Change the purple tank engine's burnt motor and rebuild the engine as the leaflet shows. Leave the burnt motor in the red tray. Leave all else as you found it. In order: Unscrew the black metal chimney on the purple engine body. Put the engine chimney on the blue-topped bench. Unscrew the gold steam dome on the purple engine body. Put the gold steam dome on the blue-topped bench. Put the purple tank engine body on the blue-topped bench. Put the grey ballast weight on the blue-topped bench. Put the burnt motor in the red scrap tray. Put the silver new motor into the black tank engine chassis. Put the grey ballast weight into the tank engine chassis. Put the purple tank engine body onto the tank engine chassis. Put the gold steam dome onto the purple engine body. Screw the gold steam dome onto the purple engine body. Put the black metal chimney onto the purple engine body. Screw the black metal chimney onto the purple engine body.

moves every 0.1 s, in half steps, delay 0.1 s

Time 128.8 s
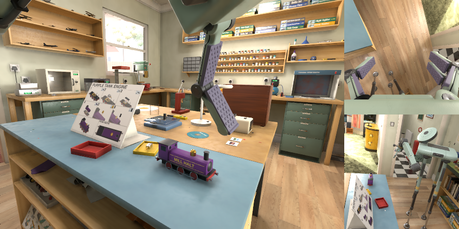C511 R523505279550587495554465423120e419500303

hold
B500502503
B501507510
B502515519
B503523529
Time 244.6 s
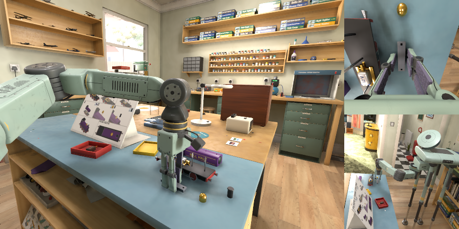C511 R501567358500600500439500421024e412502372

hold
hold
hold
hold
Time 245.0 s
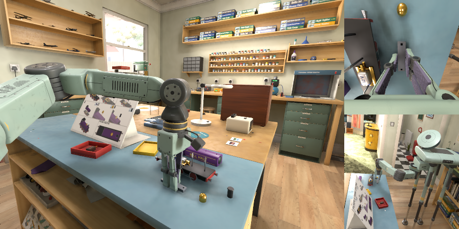C511 R501567358500600500439500421017e412502372

hold
hold
R500488500
R501472504
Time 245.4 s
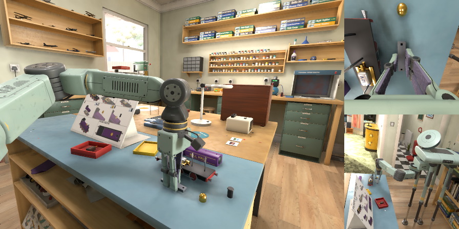C511 R501567358500600500439500421017e412501372

R507450518
R512436533
R521428549
R525432560
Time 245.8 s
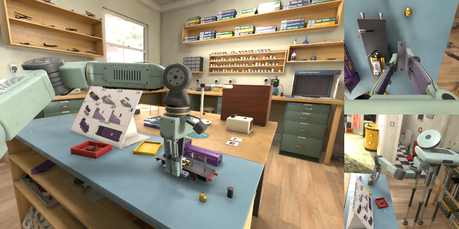C511 R503556363500600500439500421017e413498371

R525446560500502500500
R522460555
R515480540
R510494524
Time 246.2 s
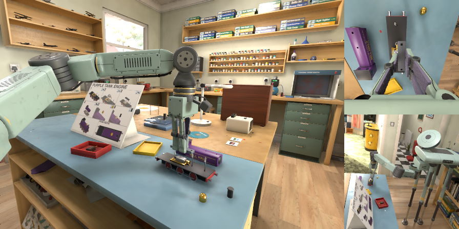C511 R508546375500600499438499421017e418495371

R504502511
R501502504
hold
hold
R500500500
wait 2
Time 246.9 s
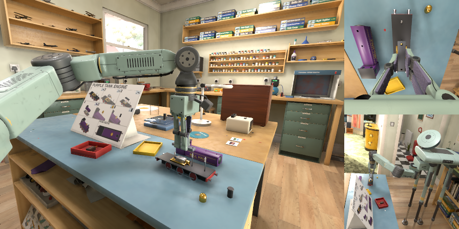C511 R509546377500600500438500421017e419495372

R500502500
R500506498
R500508498
R500510500
R500510500
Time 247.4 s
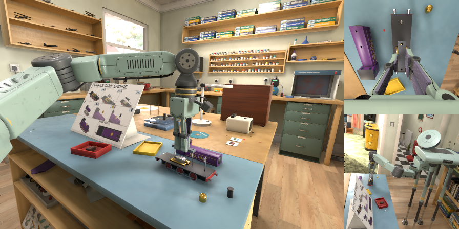C511 R509548377500600500438500421017e419496372

R500510500
R500510500
R500510500
R500510500
